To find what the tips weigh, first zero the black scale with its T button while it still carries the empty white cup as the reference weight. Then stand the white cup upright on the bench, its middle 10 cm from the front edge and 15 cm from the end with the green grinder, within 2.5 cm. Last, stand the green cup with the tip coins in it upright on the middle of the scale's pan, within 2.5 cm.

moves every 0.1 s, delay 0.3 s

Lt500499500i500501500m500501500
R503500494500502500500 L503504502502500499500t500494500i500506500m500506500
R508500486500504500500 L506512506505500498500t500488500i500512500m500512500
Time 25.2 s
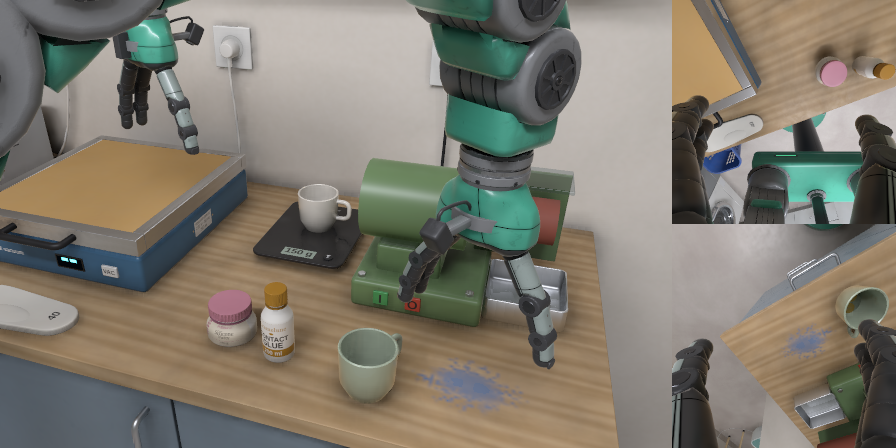C527 R529588368500600500430500571126t500425646i512574647m488574647e480497334 L436567444500600500570500429126t500575645i512426647m488426647e388489404

R515500474500507500500 L512523511509501496500t500488500i500512500m500512500
R521500463500509500500 L517532517513501494500t500490500i500511500m500511500
R522500461500510500500 L522539520515501492500t500493500i500509500m500509500
R518500467500509500500 L524542522517501491500t500495500i500504500m500504500
R514500472499507500500 L526542523518501491500t500495500i500504500m500504500
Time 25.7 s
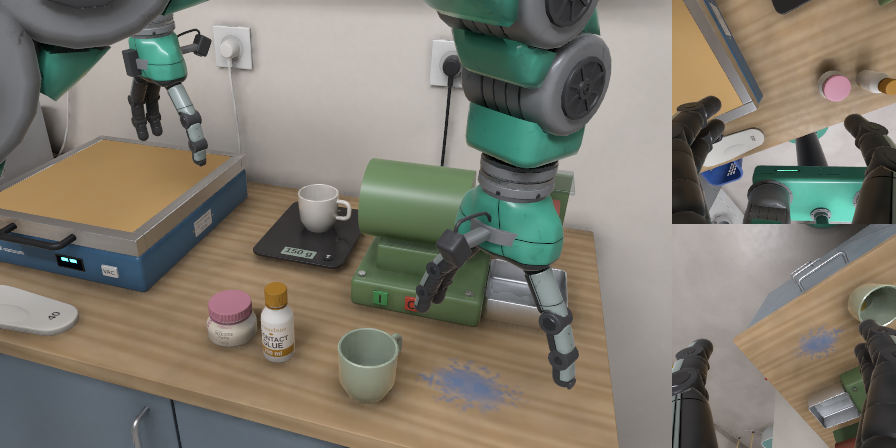C527 R534588358500600500436500577126t500425646i512574647m488574647e483497327 L441576449505599511570505428105t500562646i512439647m488439647e390491402

R513500471499507500500 L527543523518501491500t500497501i500507500m500507500
R514500465499509500500 L529542523519501490500t500503500i500502500m500502500
R515500459500510499500 L530540523518501490500t500499500
R513500461500509499500 L533536524518501491500t500489500i500507500m500507500
R510500470500507500500 L537532524517501491500t500497499i500499500m500499500
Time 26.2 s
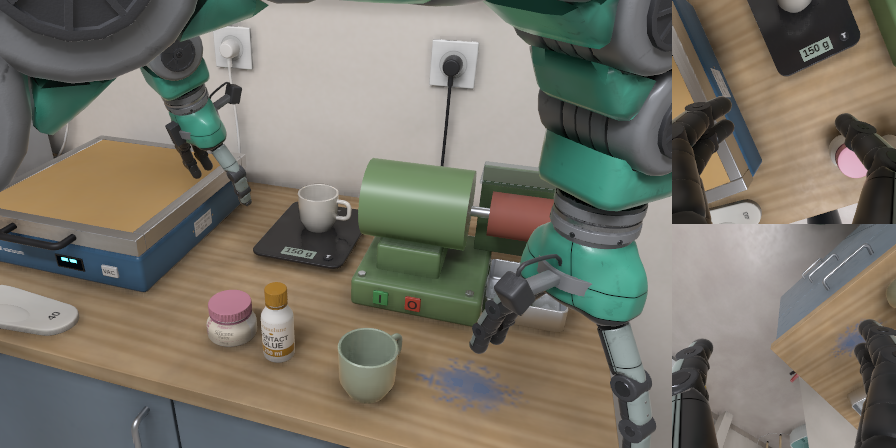C527 R542588342500600500449500586126t500425646i512574647m488574647e488498317 L455597461519590539570515430091t500556646i512448647m488448647e402503396

R506500482499505500500 L540529524517502491500t500500499
L540525523516502492500
L534520518513501493500
L525518513509501495500
L514517507505501497500
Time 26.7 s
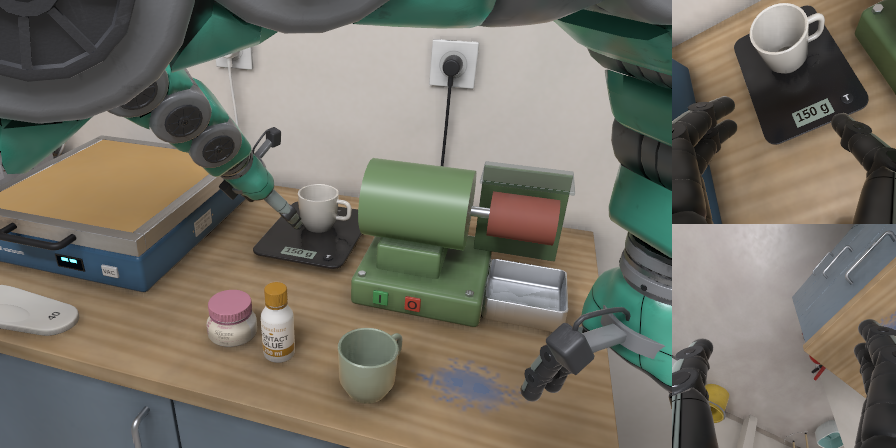C527 R546588328500600500459500591126t500425646i512574647m488574647e490498309 L474612474531573561571525434090t500554646i512447647m488447647e423523391

L506517503503501498500
L502513501
hold
L499502500
hold
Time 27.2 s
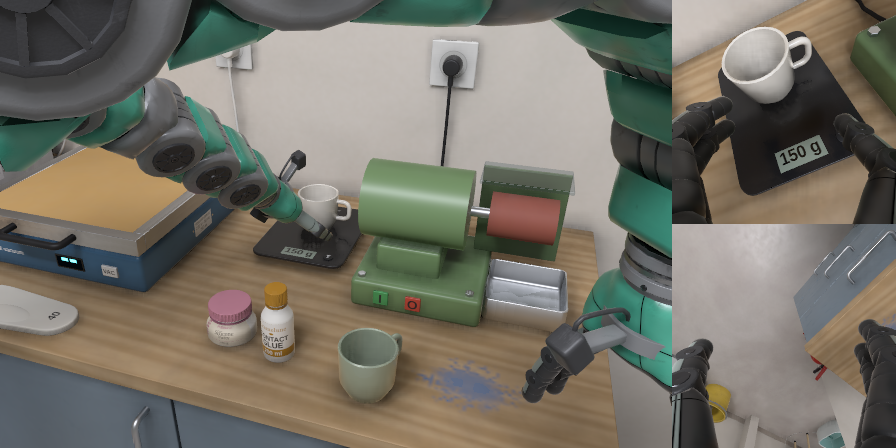C527 R546588328500600500459500591126t500425646i512574647m488574647e490498309 L482620478535566567572527436091t500555645i512446647m488446647e431536388

hold
L500502499
L501504499
L502506499
L502506499
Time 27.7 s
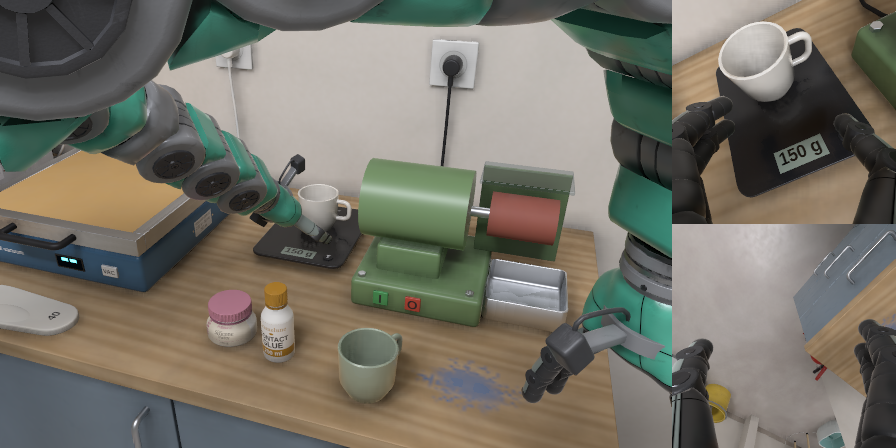C527 R546588328500600500459500591126t500425646i512574647m488574647e490498309 L481621478535565567572527436091t500555645i512446647m488446647e431536388

L501506499
L501506498
L501506499
L501506499
L500506500
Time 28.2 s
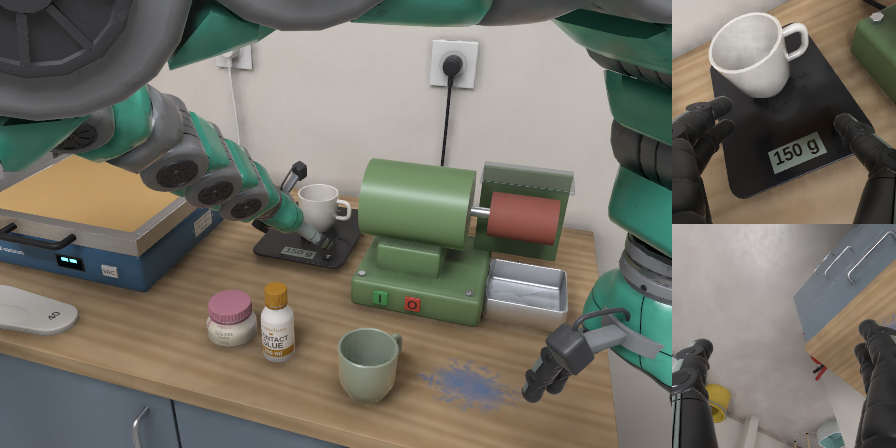C527 R546588328500600500459500591126t500425646i512574647m488574647e490498309 L482624477535566567572527436091t500555645i512446647m488446647e433538388

L500505500
L500503500
L500503500
L500504500
L500500500
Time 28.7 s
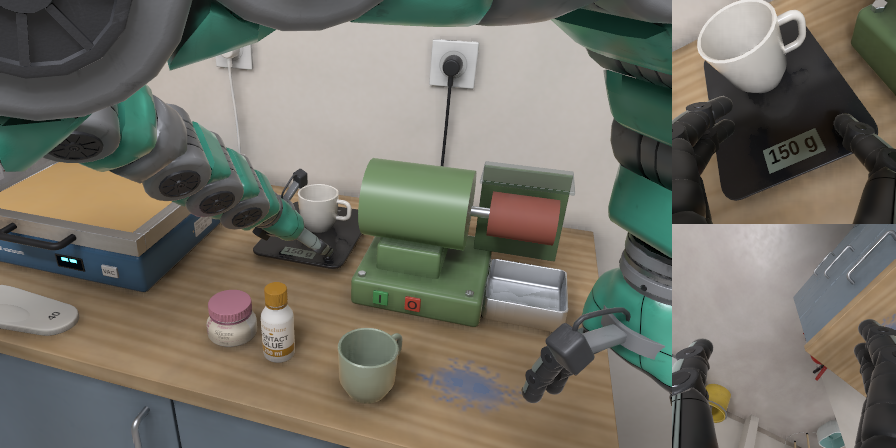C527 R546588328500600500459500591126t500425646i512574647m488574647e490498309 L482627477535565567572526436091t500555645i512446647m488446647e434540388

Lt500502501
hold
hold
Lt500502500
hold
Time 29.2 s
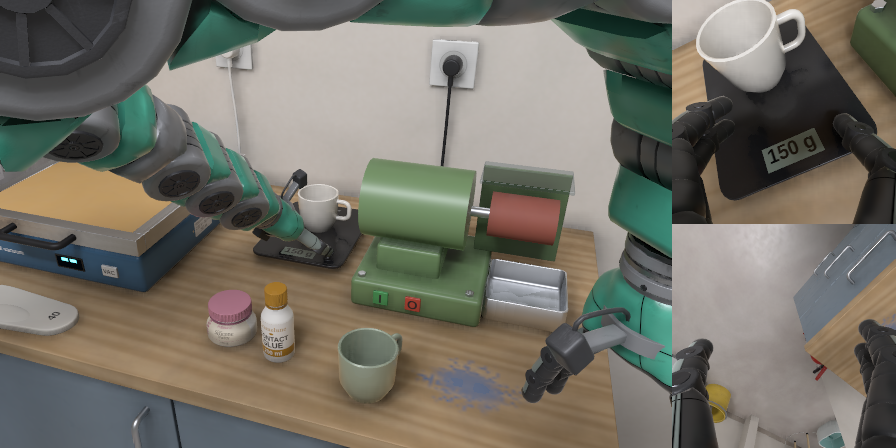C527 R546588328500600500459500591126t500425646i512574647m488574647e490498309 L482627477536566567572526436091t500555646i512446647m488446647e434540388

hold
L500494501t500502499
L500485501
L499479501498501502500
L497477501494502503500t500499500
L495477501490503505500
L494478502488505507500
L494481503486506508500
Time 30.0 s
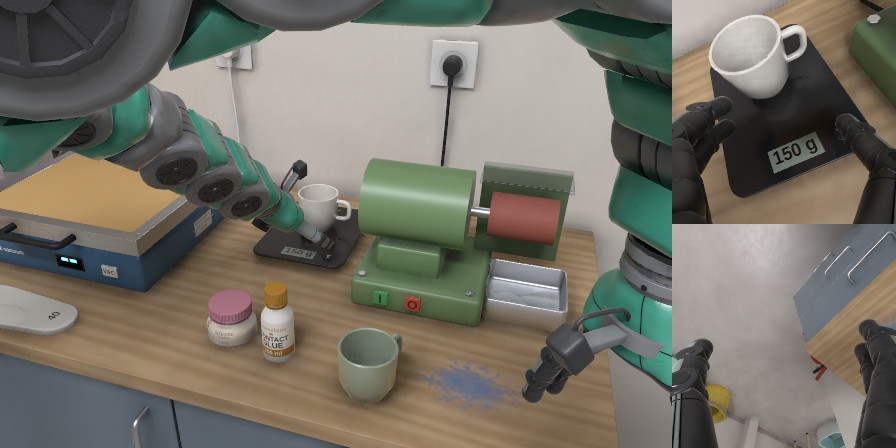C527 R546588328500600500459500591126t500425646i512574647m488574647e490498309 L482620477535567565571526435093t500556645i512446647m488446647e430532391

L494483505485507508500
L497487509485507509500
L501489515485507509500
L505493520485506509500
L508494524486505508500
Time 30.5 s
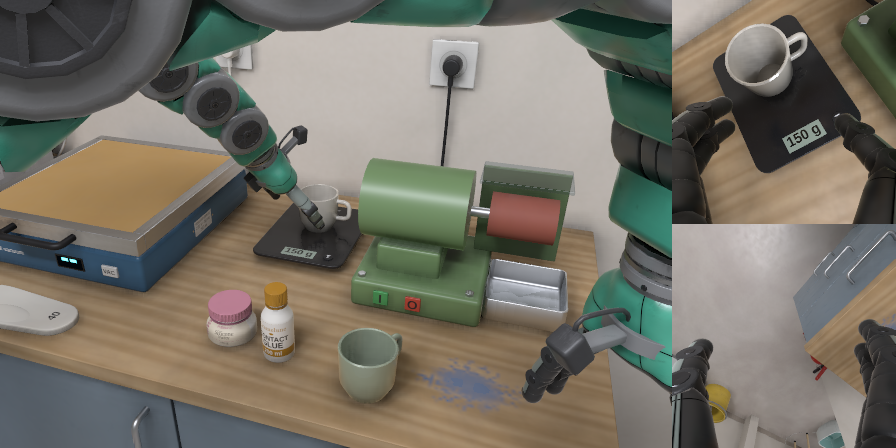C527 R546588328500600500459500591126t500425646i512574647m488574647e490498309 L479611478531584545561519423092t500555645i512446647m488446647e419516413

L511498526488505507500
L512500526490504505500
L513502525491504504500
L513502523492504504500
L511502520494503503500
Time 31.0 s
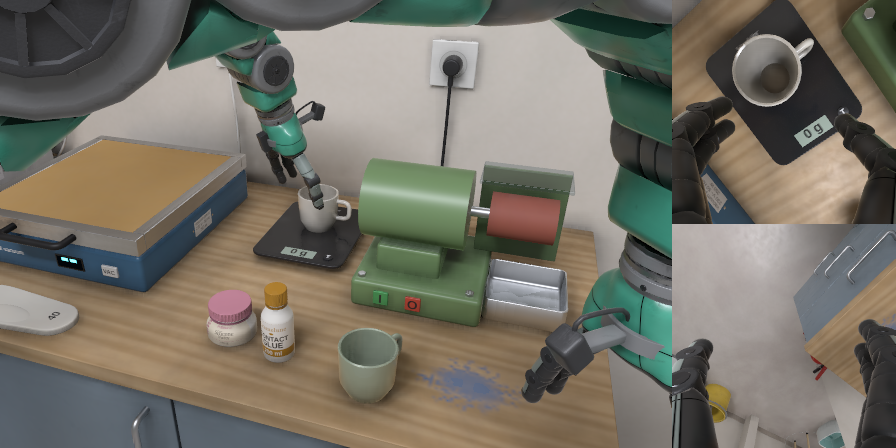C527 R546588328500600500459500591126t500425646i512574647m488574647e490498309 L482608489520596520551507414092t500555645i512446647m488446647e423522437

L509502514496502502500
L506501506
hold
hold
hold
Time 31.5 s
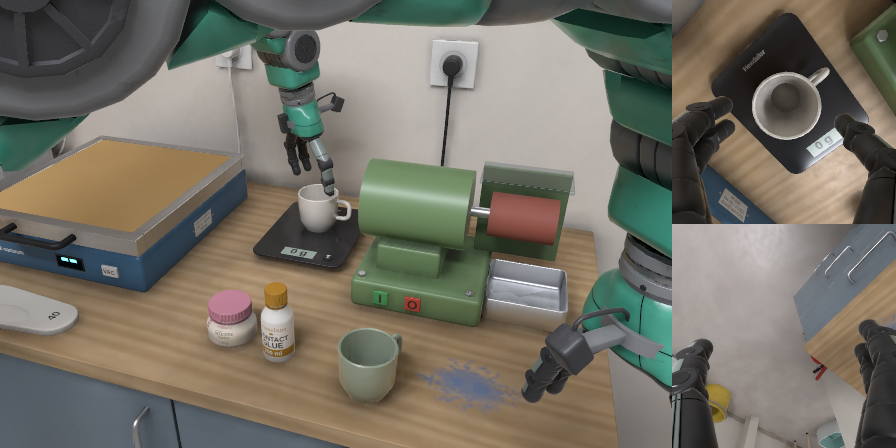C527 R546588329500600500459500591126t500425646i512574647m488574647e490498309 L487609498515599507547499411092t500555645i512446647m488446647e431534450

hold
L501507500
L501516500
L501524499
L501527498t500497500i500502500m500502500
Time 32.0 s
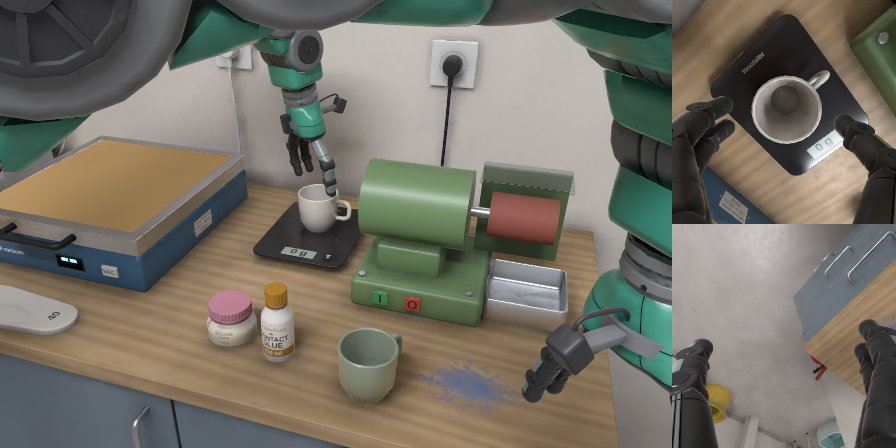C527 R546588328500600500459500591126t500425646i512574647m488574647e490498309 L487609498515598508547500411092t500555645i512446647m488446647e431534449

L501524499t500495500i500504500m500504500
L501518500501500500500
L500510500t500496500i500504500m500504500
Li500503500m500503500
hold
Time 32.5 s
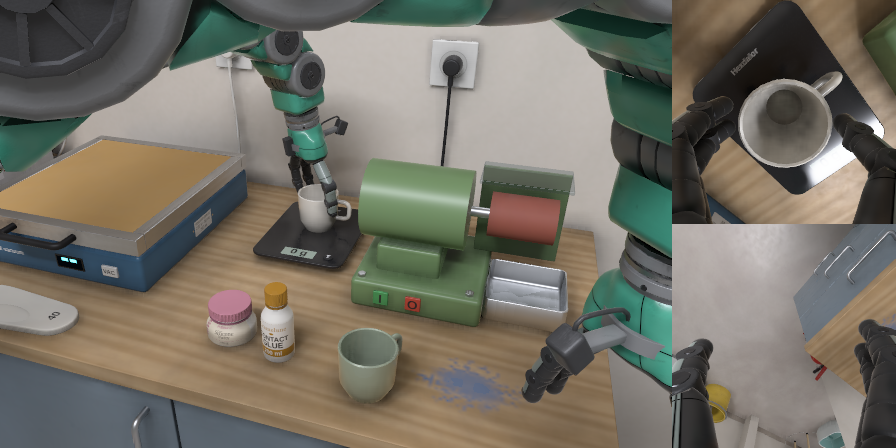C527 R546588328500600500459500591126t500425646i512574647m488574647e490498309 L488621498515599508547500411086t500552645i512449647m488449647e432538450

Li500502500m500502500
Lt500492500i500507500m500507500
Lt500497500i500504500m500504500
Lt500493500i500509500m500509500
Lt500502500i500501500m500501500
Lt500493500i500507500m500507500
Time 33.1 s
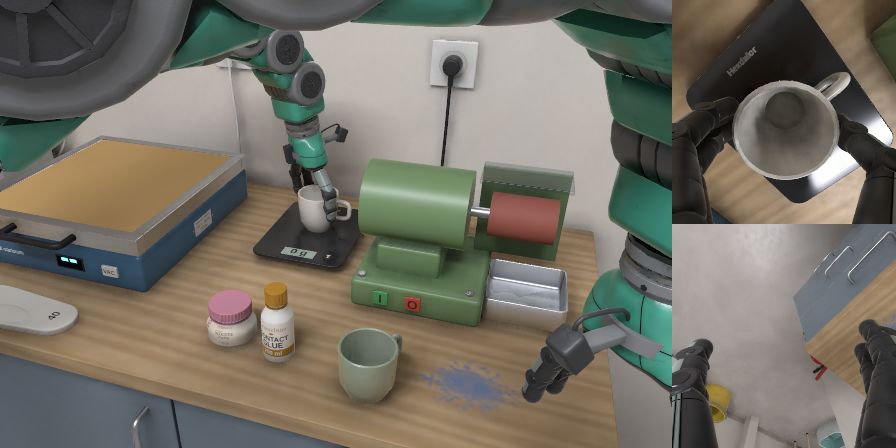C527 R546588328500600500459500591126t500425646i512574647m488574647e490498309 L488622498515598509547500411075t500546645i512455647m488455647e432538450

Lt500486499i500510499m500511499
Lt500481498i500514498m500515498
L500498500
L500490500t500479496i500517497m500518497
L500479500t500478496m500518497
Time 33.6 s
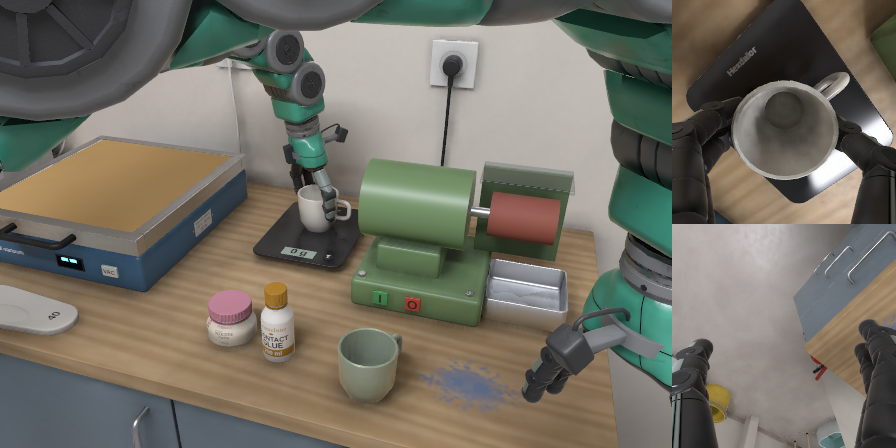C527 R546588328500600500459500591126t500425646i512574647m488574647e490498309 L488622498515598509547500411066t500543646i512460647m488459647e432538450

L500470500
L500468500t500479496
L500478500
hold
hold
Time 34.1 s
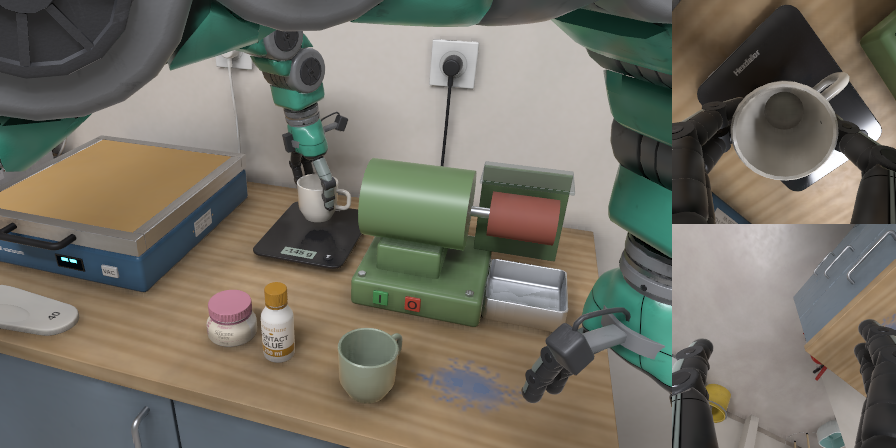C527 R546588328500600500459500591126t500425646i512574647m488574647e490498309 L488613498515598509547501412065t500542645i512461647m488460647e431534449

hold
L494493495
L487486489
L479477481
L474473475
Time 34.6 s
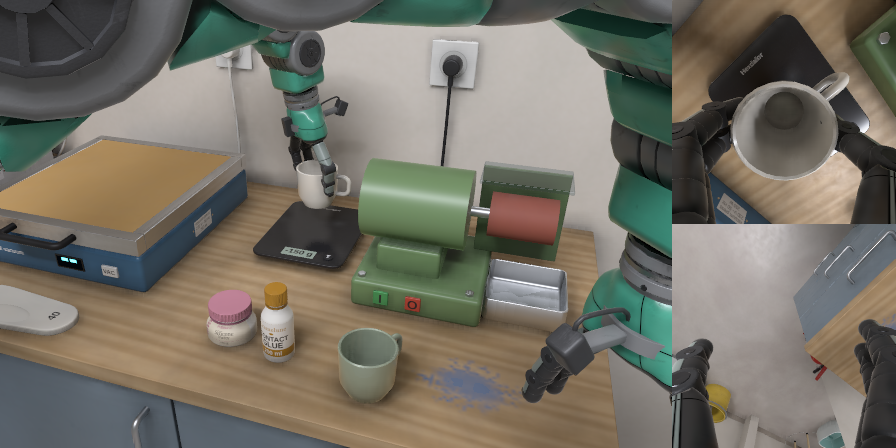C527 R546588329500600500459500591126t500425646i512574647m488574647e490498309 L487609497515598509547501411065t500542645i512461647m488460647e430532448

L473467468
L475467463
L480469457
L487472454
L497479449
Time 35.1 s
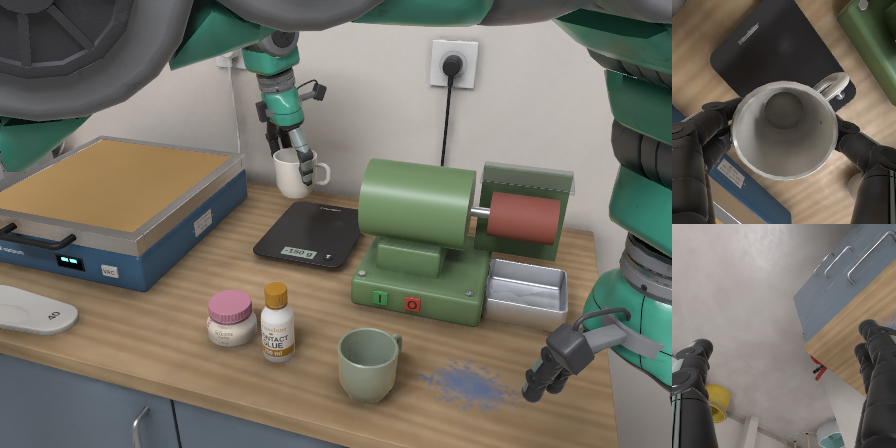C527 R546588328500600500459500591126t500425646i512574647m488574647e490498309 L476597485516598509547501412065t500542645i512461647m488460647e417514435

L507483448
L517493448
L524497450
L530503452
L534507455499501500500
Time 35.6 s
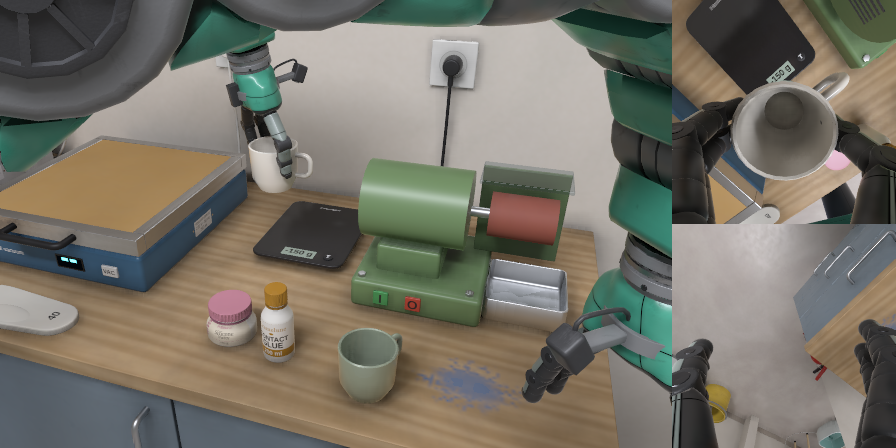C527 R546588328500600500459500591126t500425646i512574647m488574647e490498309 L473586461516598509547501412065t500542645i512461647m488460647e413503416

L537510458
L539512461
L540514463
L540516464
L540517465
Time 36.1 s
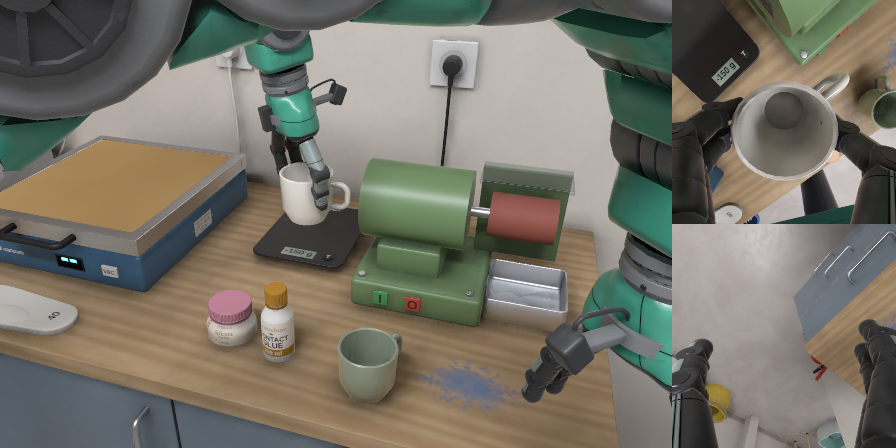C527 R546588328500600500459501591126t500425646i512574647m488574647e490498309 L490589437515598509546501411065t500542645i512461647m488460647e426507402

L541516465
L540517465
L541517466
L541516465
L542518465499500499500
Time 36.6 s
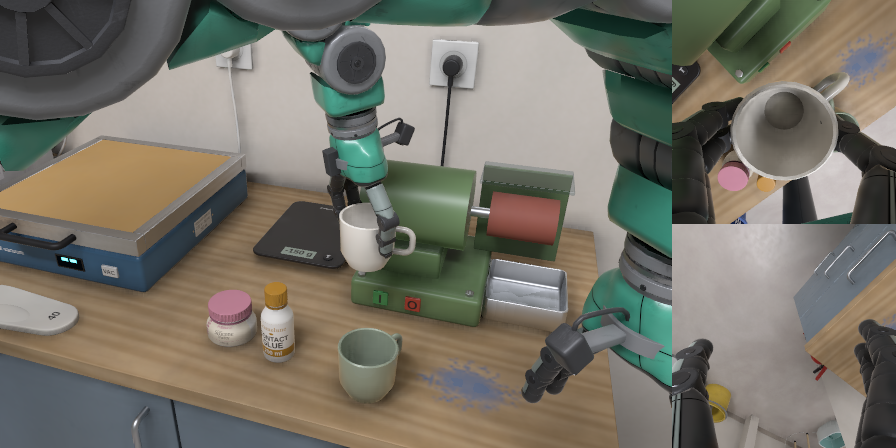C527 R546588328500600500459501591126t500425646i512574647m488574647e490498309 L510597418514599508546501411065t500542645i512461647m488460647e442518393

L541517466
L541518467e534536490
L537521469
L533525473
L522532483
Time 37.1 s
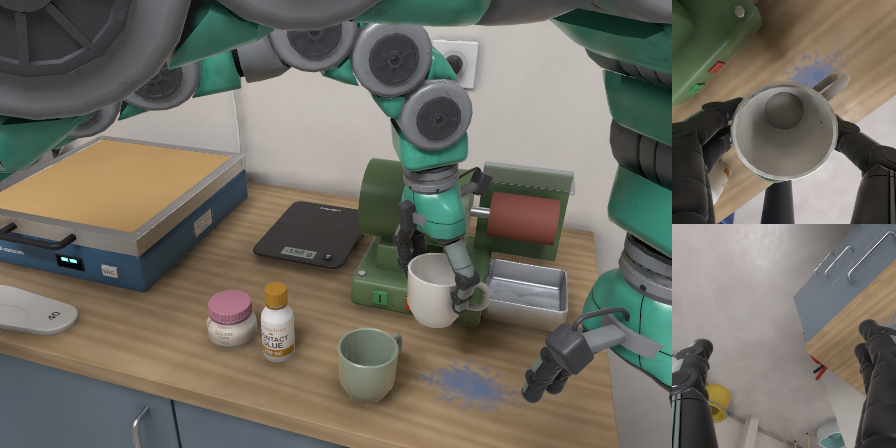C527 R546588328500600500459501591126t500425646i512574647m488574647e490498309 L531605400515599508546500411065t500542645i512461647m488460647e460535388

L512534490
L505530498
L501526500
L499519502
L499512501
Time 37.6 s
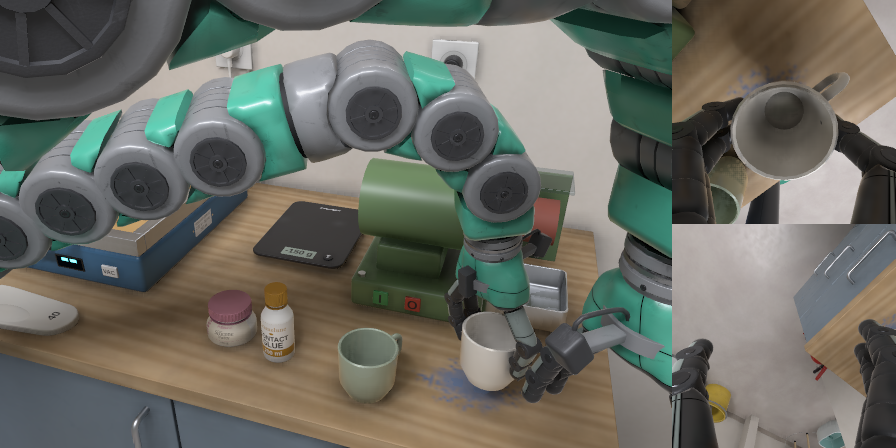C527 R546588328500600500459500591126t500425646i512574647m488574647e490498309 L543620389515599508546500411065t500542645i512461647m488460647e470550384

L500505501
hold
hold
Lt500489499i500508499m500509499
Lt500499500i500500501m500500501
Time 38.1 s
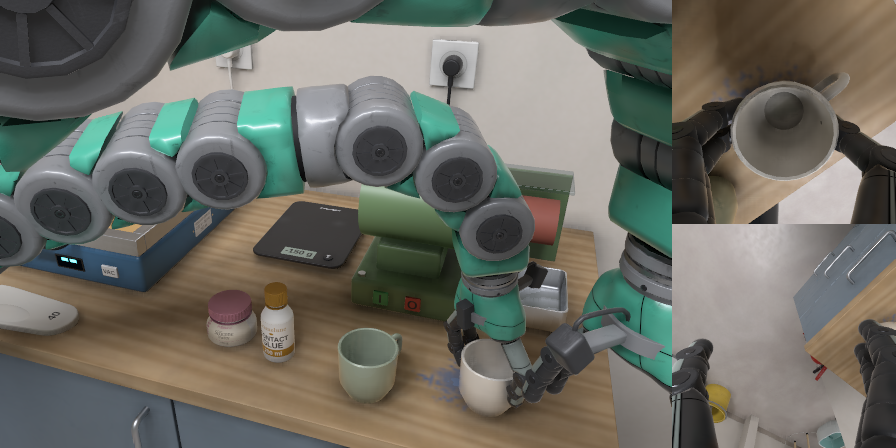C527 R546588328500600500459500591126t500425646i512574647m488574647e490498309 L543627390515598508546500411065t500542645i512461646m488460647e470551384

Lt500501500i500499500m500499500
Lt500501500i500498500m500498500
L500500500t500502500i500498500m500498500
Lt500502500i500497500m500497500
Lt500508500i500491500m500492500
L500499500t500511500i500488500m500489500
L500491500t500508500i500489500
L500482500
L498471500
L494464501
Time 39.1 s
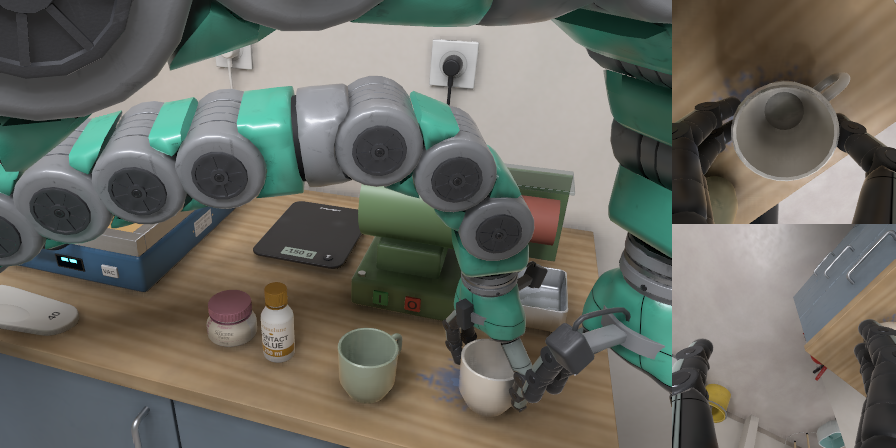C527 R546588328500600500459500591126t500425646i512574647m488574647e490498309 L543627390515599508546500411086t500553646i512450647m488450647e469550384

L485463501
L477468501
L470477501e472465494
L465484502e468466492
L461492503
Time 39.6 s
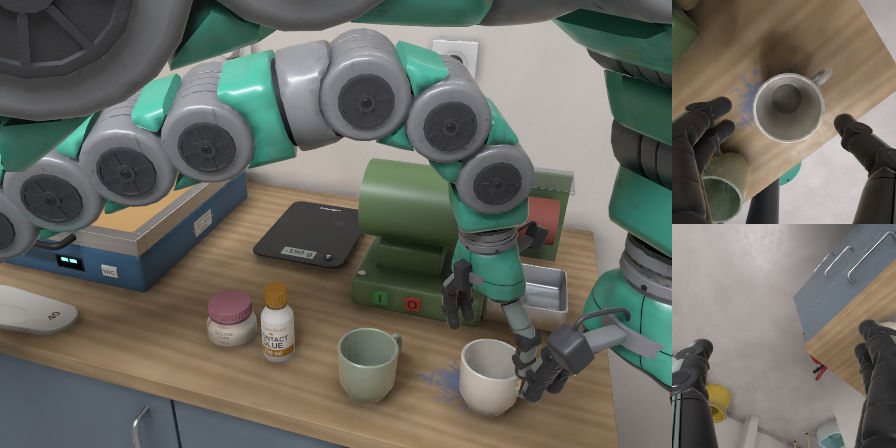C527 R546588328500600500459500591126t500425646i512574647m488574647e490498309 L539611390516598508546499411091t500555645i512446647m488447647e463538383

L460499504
L458506506
L459511508
L463515509
L472514507
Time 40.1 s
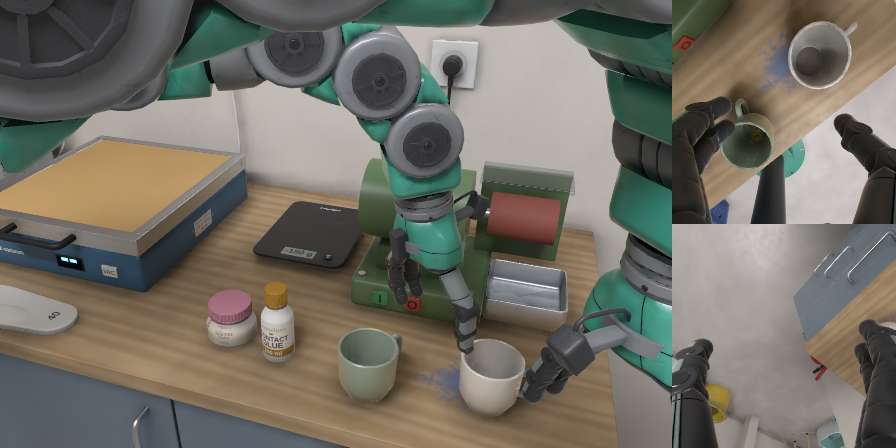C527 R546588328500600500459500591126t500425646i512574647m488574647e490498309 L520606392517598508546499411091t500555645i512446647m488446647e446522378

L481511504501499501500
L490506502
hold
hold
hold
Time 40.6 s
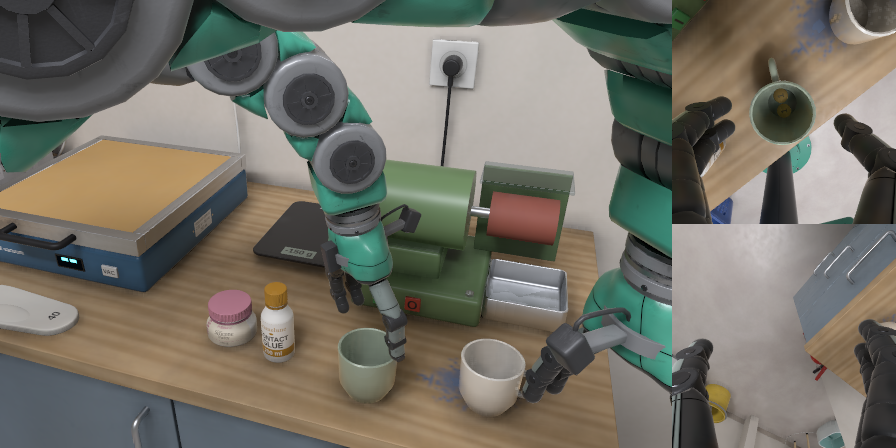C527 R546588328500600500459500591126t500425646i512574647m488574647e490498309 L505612396516598508547500411091t500555645i512446647m488446647e437518375

L501509500
L501518500
L501526499
L500528499500501501500t500494500i500502500m500502500
L500525499i500504500m500504500
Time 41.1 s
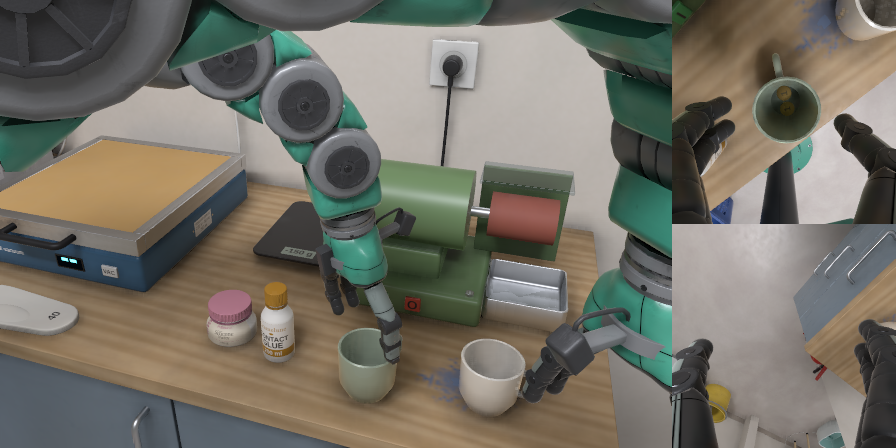C527 R546588328500600500459500591126t500425646i512574647m488574647e490498309 L505615396516598508547500412091t500555645i512446647m488446647e439520375

L501519499
L500510499i500504500m500504500
L500504500t500501500i500501500m500501500
L500500500t500494500i500506500m500505500
Lt500499500i500504500m500504500
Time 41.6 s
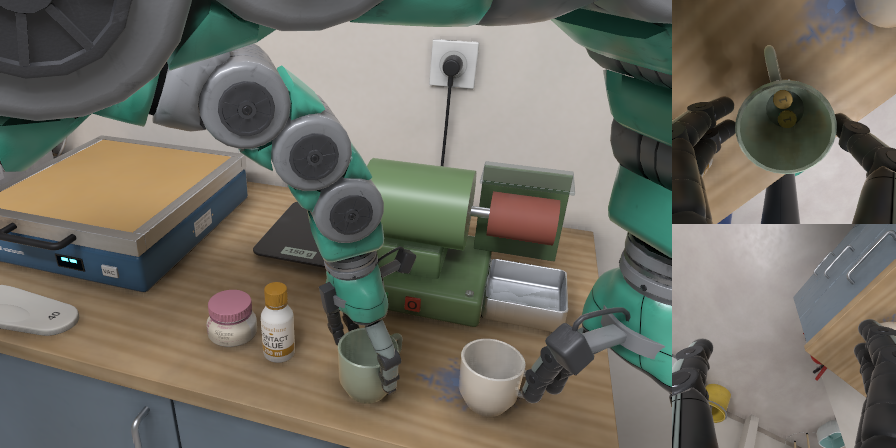C527 R546588328500600500459500591126t500425646i512574647m488574647e490498309 L505627395515599508546501411082t500549645i512449647m488450647e443526375

Lt500493500i500509500m500509500
Lt500492500i500512500m500512500
Lt500491500i500511500m500511500
Lt500501500i500501500m500501500
Lt500493499i500504499m500505499
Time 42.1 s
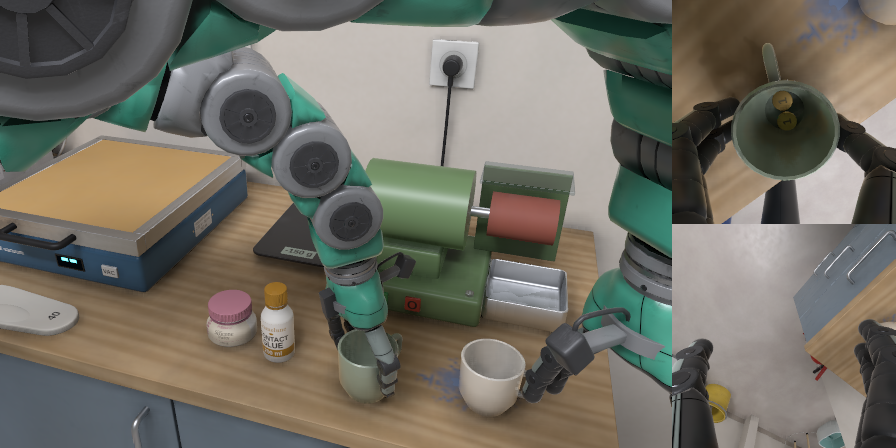C527 R546588328500600500459500591126t500425646i512574647m488574647e490498309 L505627395515599508546500411072t500546646i512456647m488456647e442526375

Lt500485498i500510498m500510498
Lt500482497i500512498m500513498
L500498500t500478497i500517498m500517498
L500489500m500517498
L500479500i500517498
L500471500
L500469500
L500479501
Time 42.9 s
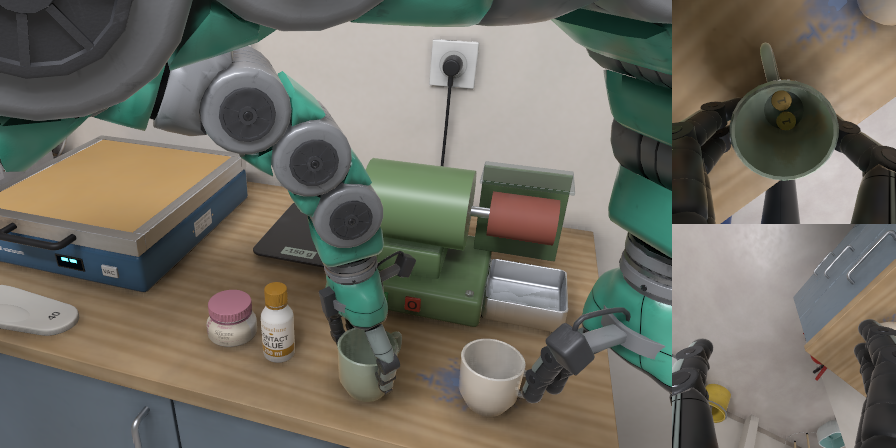C527 R546588328500600500459500591126t500425646i512574647m488574647e490498309 L505624395515599508546500411065t500543645i512460646m488460647e441524375

L500491500
hold
hold
L498491505
L495481511
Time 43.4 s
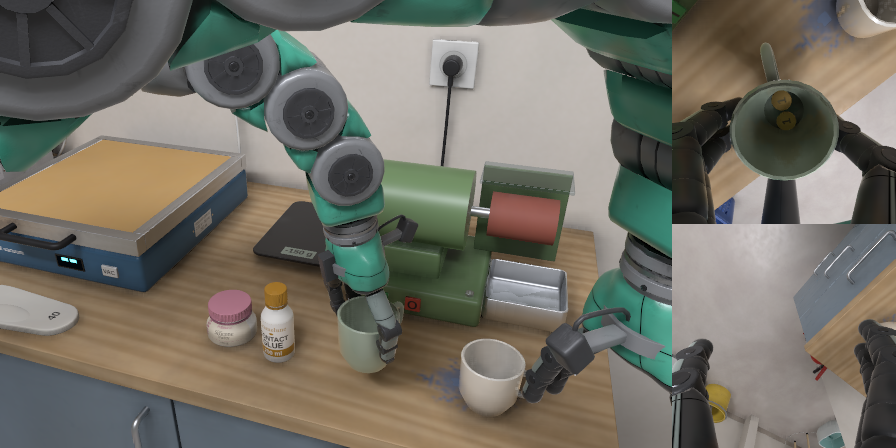C527 R546588328500600500459500591126t500425646i512574647m488574647e490498309 L505614395515599508546501411065t500543645i512460647m488460647e439520375

L490470520
L485464526
L479464534
L476467539
L473474543
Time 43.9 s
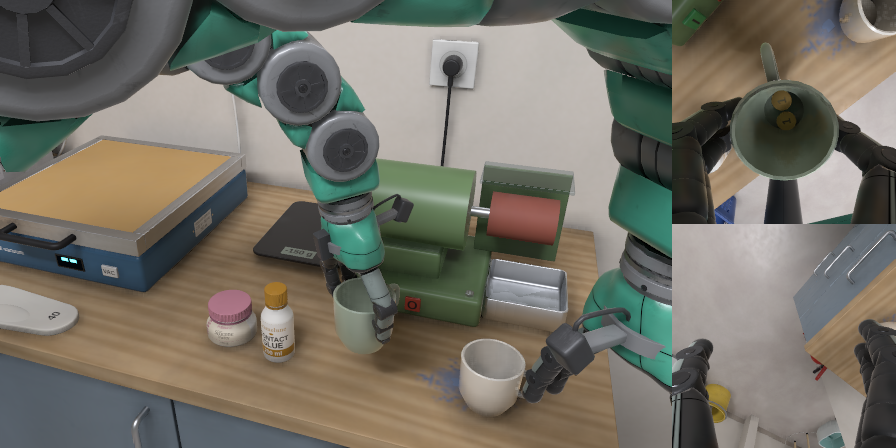C527 R546588328500600500459500591126t500425646i512574647m488574647e490498309 L503606401515598508546500411065t500543645i512460647m488460647e434513379

L470481545
L468491546
L468496547
L468501547
L468503548
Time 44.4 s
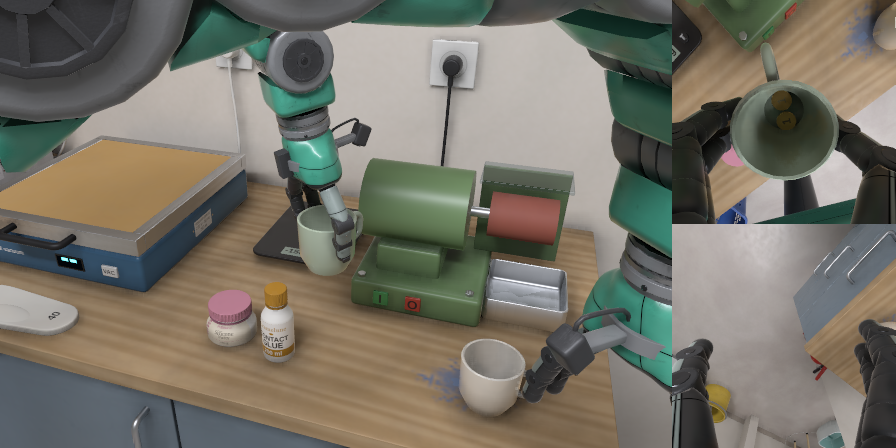C527 R546588328500600500459500591126t500425646i512574647m488574647e490498309 L489592422516598508546500411065t500543645i512460647m488460647e422505393

L472506549
L477508551
L485511553
L492513554
L502516554
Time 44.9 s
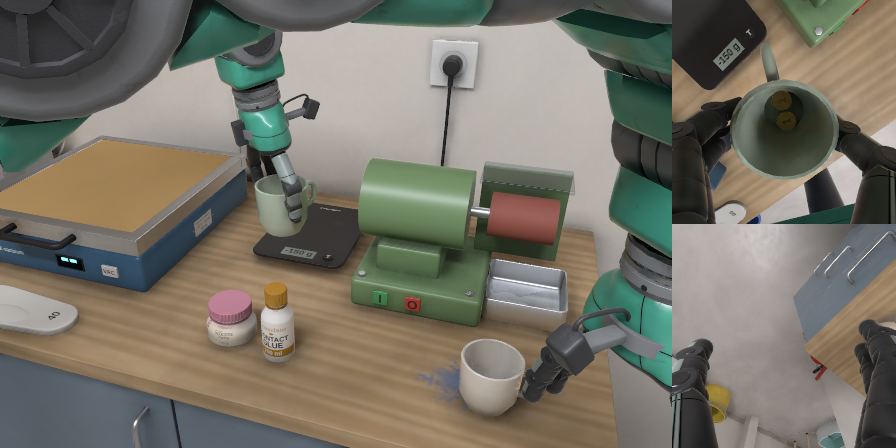C527 R546588328500600500459500591126t500425646i512574647m488574647e490498309 L474594447515599508546500411065t500543645i512460647m488460647e413504410

L511517552
L518520550
L524521547
L526522546
L527521544
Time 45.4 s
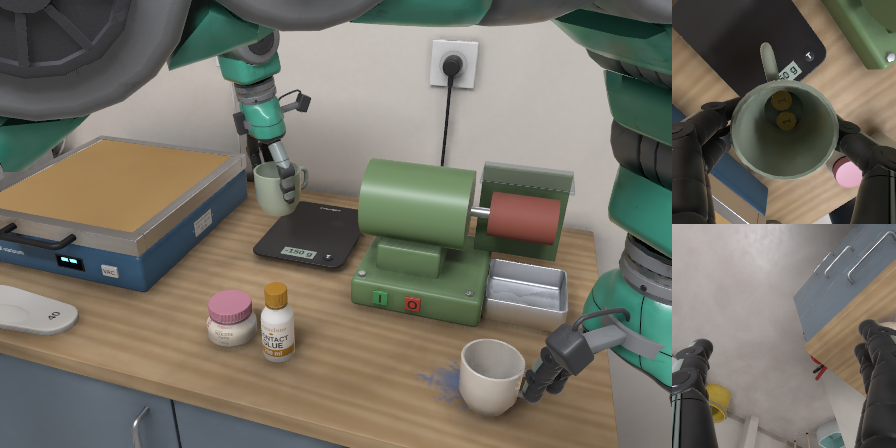C527 R546588328500600500459500591126t500425646i512574647m488574647e490498309 L475602477515599507546500411065t500543645i512460647m488460647e419515432

L521523534
L515525523501500499500
L509526511
L505525503
L502518499
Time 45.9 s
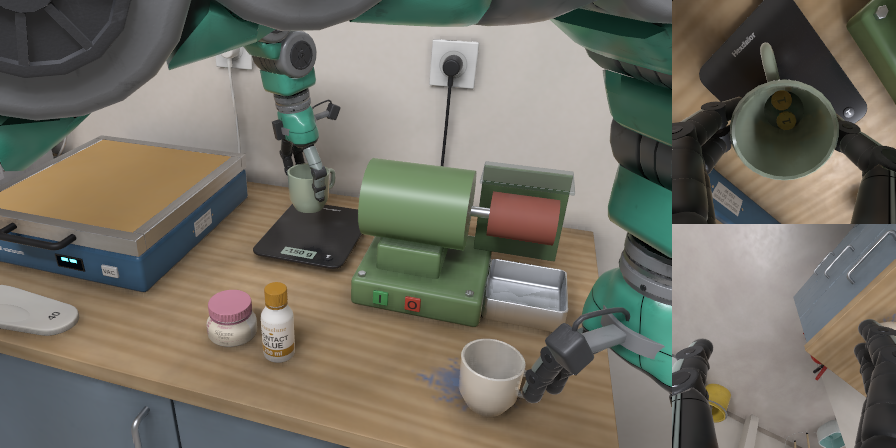C527 R546588328500600500459500591126t500425646i512574647m488574647e490498309 L485612495514599507546500411065t500543645i512460647m488460647e430533449

L500511499
L500506499
hold
hold
Lt500489499i500509499m500509499
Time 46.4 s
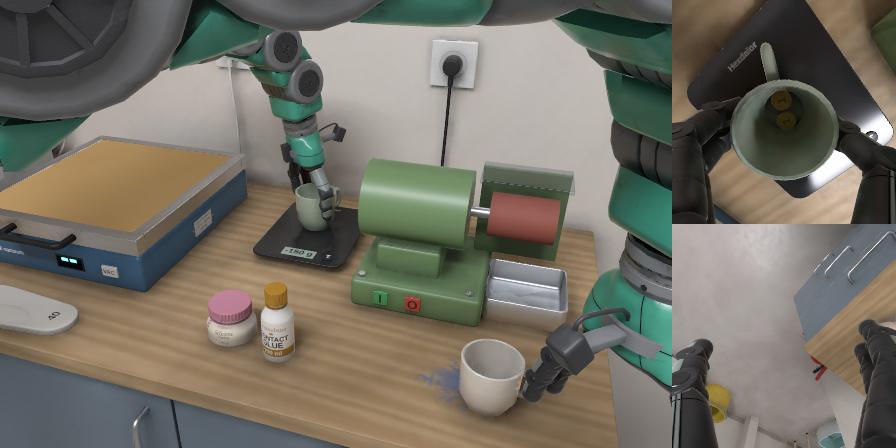C527 R546588328500600500459500591126t500425646i512574647m488574647e490498309 L487623497515599508546500411065t500543645i512460647m488460647e431538450

Lt500501500i500501500m500501500
Li500499500m500499500
L500499500t500501500i500498500m500498500
Lt500501500i500498500m500498500
L500500500t500502500i500497500m500497500
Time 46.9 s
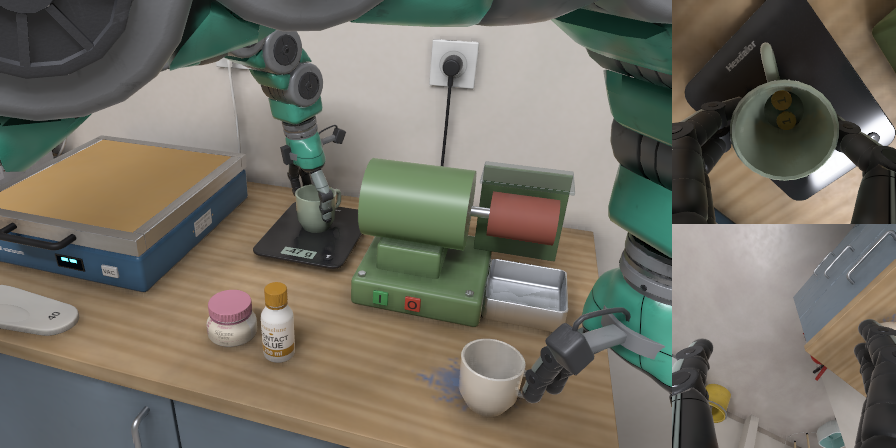C527 R546588328500600500459500591126t500425646i512574647m488574647e490498309 L487623497515599508546500411067t500544645i512460647m488460647e431537450

Lt500508500i500491500m500491500
L500499500t500512500i500488500m500488500
L500491500t500508500
L500481500
L498470498
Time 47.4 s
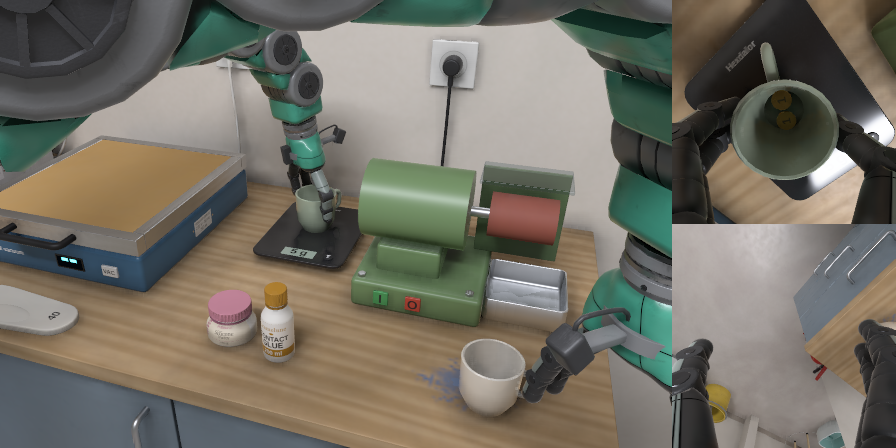C527 R546588328500600500459500591126t500425646i512574647m488574647e490498309 L487622497515599508546500411083t500552646i512451647m488452647e431537450

L494463495
L487460488
L480463482
L475469476
L473474475
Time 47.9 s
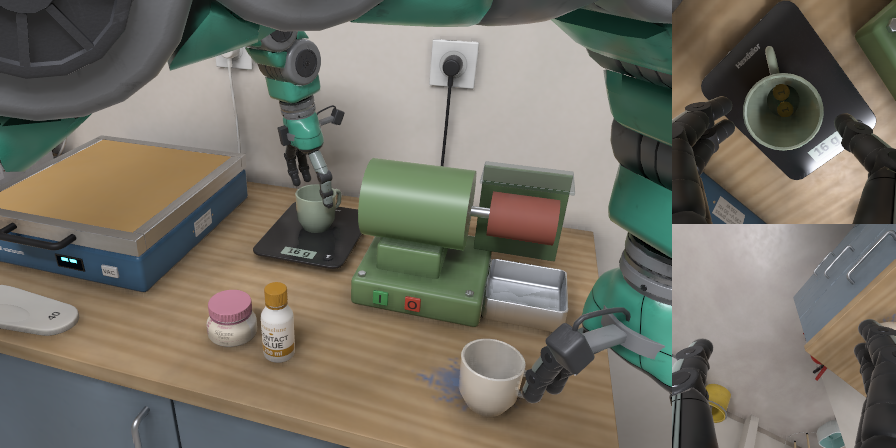C527 R546588328500600500459500591126t500425646i512574647m488574647e490498309 L485609496515598508546500411092t500555645i512446647m488446647e427529447

L478483479
L484490486
L492495493
L497499497
hold
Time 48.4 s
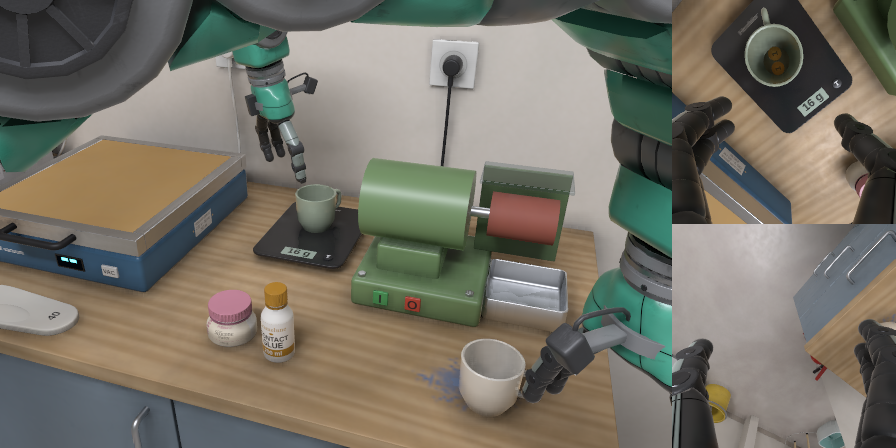C527 R546588329500600500459500591126t500425646i512574647m488574647e490498309 L473596485516598509546501411092t500555645i512446647m488446647e416514436

hold
L500500500
hold
hold
hold
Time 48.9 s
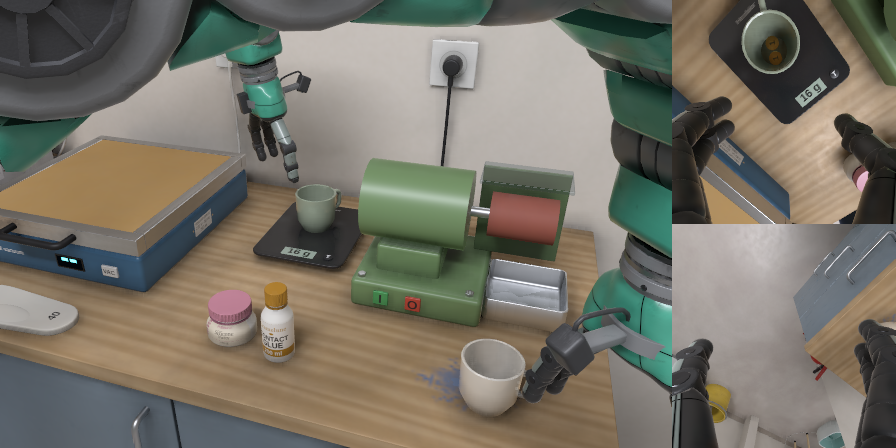C527 R546588328500600500459500591126t500425646i512574647m488574647e490498309 L472595484515599508546500411092t500555645i512446647m488446647e416514436

hold
hold
hold
hold
hold
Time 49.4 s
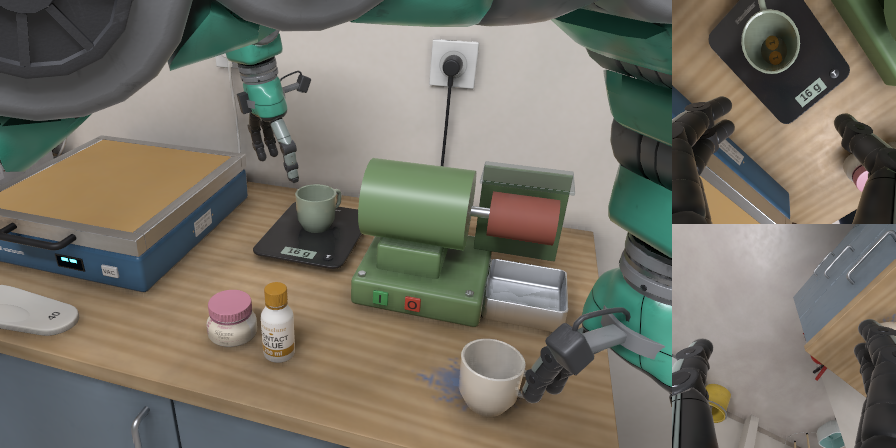C527 R546588328500600500459500591126t500425646i512574647m488574647e490498309 L472595484515599508546500411092t500555645i512446647m488446647e416514436

hold
hold
hold
hold
hold
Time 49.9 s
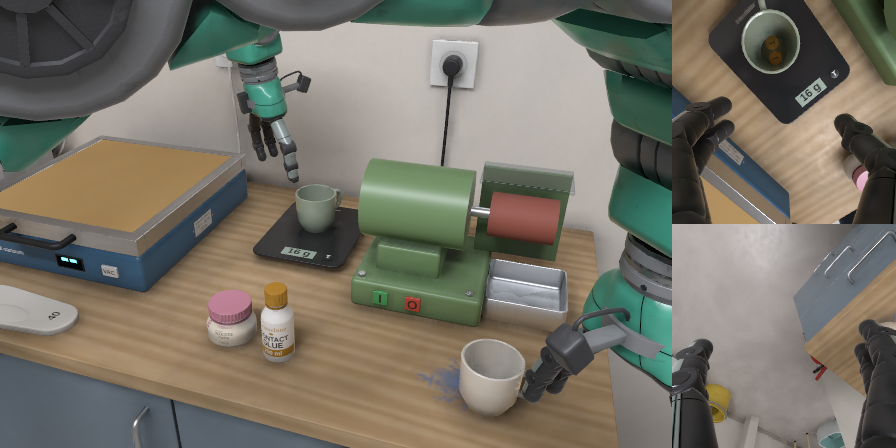C527 R546588328500600500459500591126t500425646i512574647m488574647e490498309 L472595484515599508546500411092t500555645i512446647m488446647e416514436

done
